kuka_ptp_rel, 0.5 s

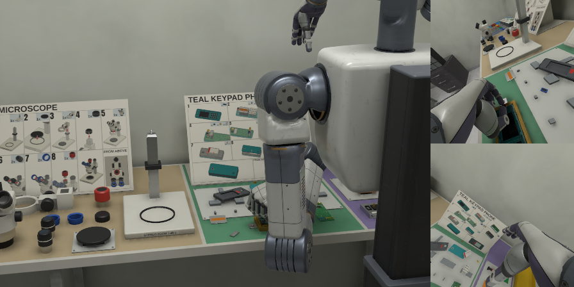R joints 115 15 -84 92 -101 93 -104, 543 29 1251, 0 0 -100, 100 0 0, 96, tips 15 -12 123, 21 106 124, 4 106 125, -13 107 122, -28 104 102. L joints -8 -1 -29 118 -51 -114 107, 369 185 811, 26 5 -96, 6 -100 -4, 0, tips 18 -36 106, 19 -54 108, 7 -44 68, -10 -41 61, -21 -40 55. Torso joints 731. Base. Camera -1024 553 1530, 93 -16 -33, -17 -99 -1

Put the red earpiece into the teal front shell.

L: PTP_REL {A1 -1.36, A2 0.14, A3 1.41, A4 -0.31, A5 2.49, A6 2.84, A7 1.19}
